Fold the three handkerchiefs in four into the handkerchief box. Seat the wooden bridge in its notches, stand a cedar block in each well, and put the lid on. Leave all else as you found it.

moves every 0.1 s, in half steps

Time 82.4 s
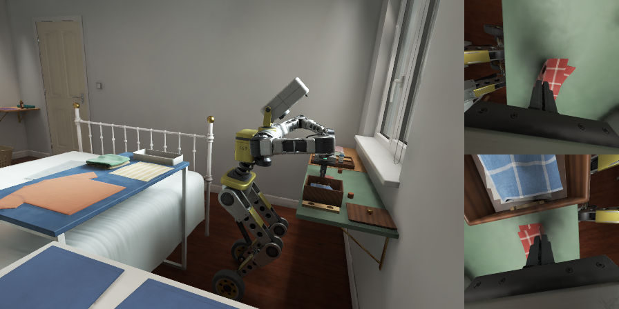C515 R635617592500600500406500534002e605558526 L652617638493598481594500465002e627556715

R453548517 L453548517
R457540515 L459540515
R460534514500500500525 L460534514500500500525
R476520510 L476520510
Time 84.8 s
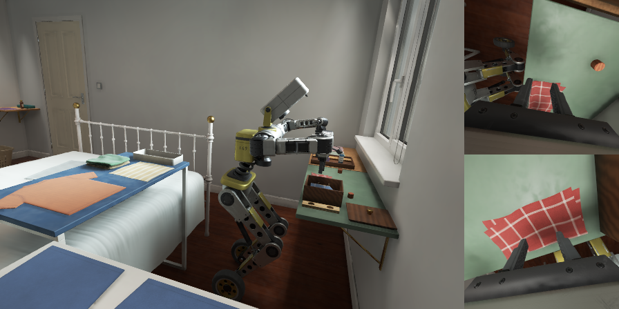C515 R641616613500600500451500413057e612561548 L652603668494598481594500466037e608566730

R509502508499476498500
R505500503499488498500
hold
R500500500
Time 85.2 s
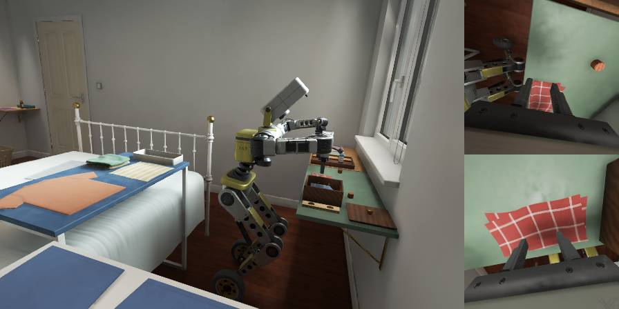C515 R643616615500600500466500406057e612562550 L651603668494598481594500466037e608566730

hold
L501500502
hold
R500502500
R503516503
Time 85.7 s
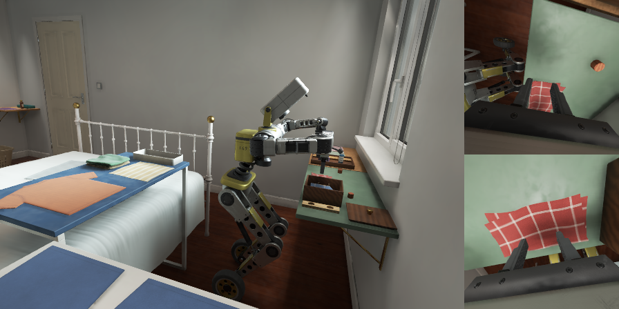C515 R643616615500600500466500406057e612562550 L652603668494598481594499466037e608566730

R507532508
R507544510
R507550508
R504546505
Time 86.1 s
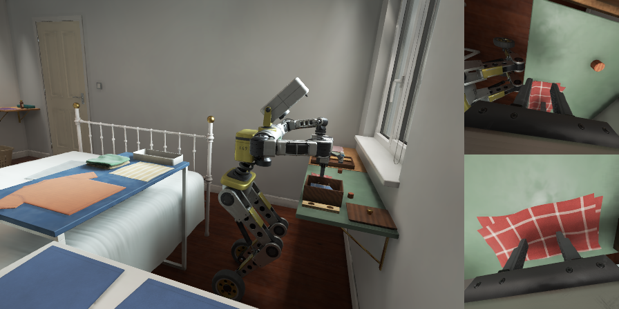C515 R644627617500600499466499406057e613566552 L652603668494598481594500466037e608566730

R501536502
R500522500
R500510500
R500506500
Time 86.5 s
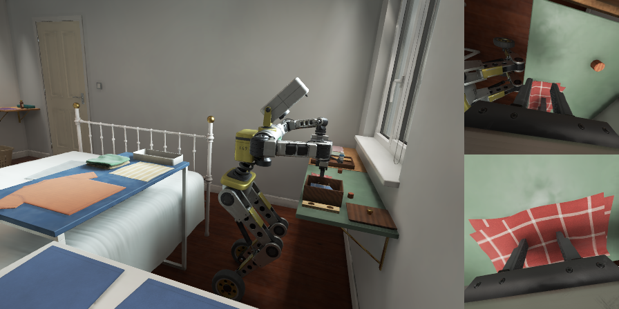C515 R645631617500600499466500406057e613569553 L652603668494598481594500466037e608566730

R500506500502500499492
hold
R500506500501500502490
hold
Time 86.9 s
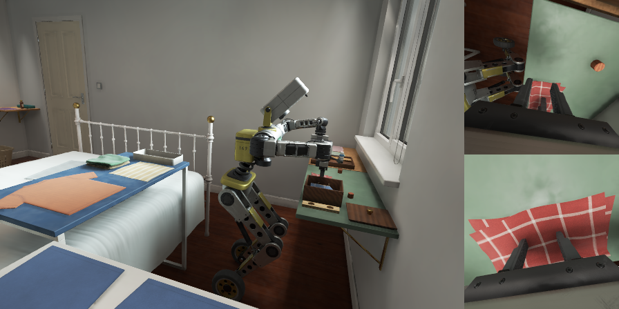C515 R645631617500600500465500406057e613570553 L651603668494598481594499466037e608566730

R500508500
R499510498500500500490
R499510498500500500490
R500510500500500500490
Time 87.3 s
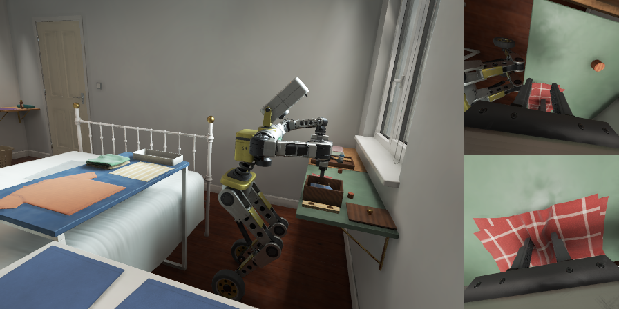C515 R645631617500600500466500406038e613570553 L651603668494598481594499466037e608566730

R500508500500500500490
R498508499500500500490
R498506499500500500490
R500504500501500502490
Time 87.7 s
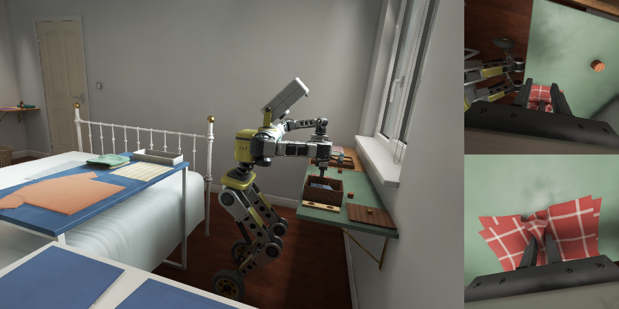C515 R644631617500600500466500406018e613569552 L652603668494598481594500466037e608566730

R500504500501500502491
R500502500500500500493
R500500500500500500494
hold
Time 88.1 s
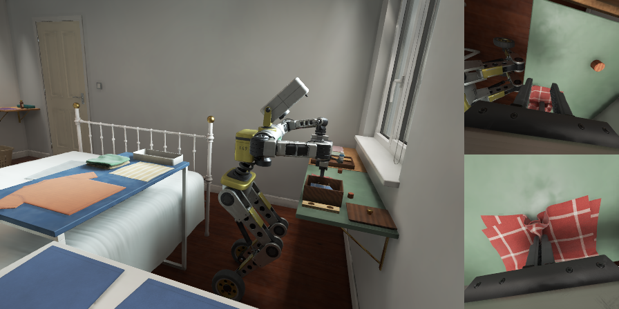C515 R645631617500600500466500406003e613570553 L652603668494598481594500466037e608566730

R498498499
hold
hold
hold
R502480499
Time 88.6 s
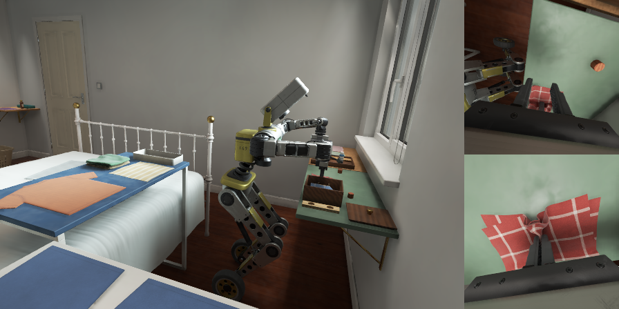C515 R644631617500600500466500406003e613569552 L652603668494598481594499466037e608566730

R502456499
R499430498
R498412492500504500500
R495402483500522500500
